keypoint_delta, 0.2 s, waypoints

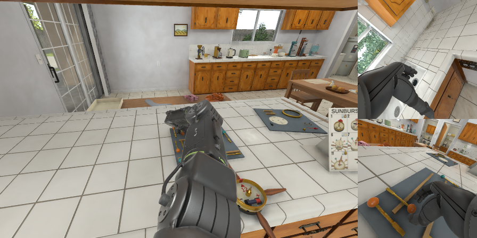R 27 535 764, -15 93 34, 92 0 39, 35, tips 12 16 104, 20 63 105, 5 63 105, -8 34 55, -18 33 50. L -454 229 -194, 0 100 0, 98 0 -22, 81, tips 13 10 103, 18 -89 104, 3 -90 105, -11 -90 102, -24 -88 86. Base. Head -77 30. Camera 572, 0 50 87, 100 0 0

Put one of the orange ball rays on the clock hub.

R497512503501499501501499501t500500500i500500500r500500500l500500500 L500500500 B500500500 E500500
